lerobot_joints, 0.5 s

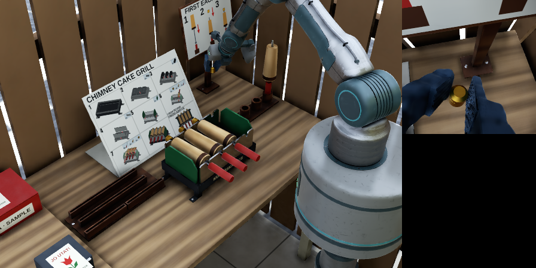R joints 37 59 87 -36 1 -131, 624 -453 159, 43 -34 -84, -74 -66 -11, 21. Torso joints 318. Base. Camera -3 1202 1325, 29 -70 -65, -92 -38 0
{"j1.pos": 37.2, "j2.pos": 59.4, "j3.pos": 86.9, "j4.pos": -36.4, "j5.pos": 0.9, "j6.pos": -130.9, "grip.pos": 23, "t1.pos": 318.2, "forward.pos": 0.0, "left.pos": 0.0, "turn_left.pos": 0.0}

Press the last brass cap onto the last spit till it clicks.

{"j1.pos": 35.7, "j2.pos": 53.8, "j3.pos": 86.0, "j4.pos": -43.8, "j5.pos": 20.2, "j6.pos": -107.3, "grip.pos": 1, "t1.pos": 318.2, "forward.pos": 0.0, "left.pos": 0.0, "turn_left.pos": 0.0}
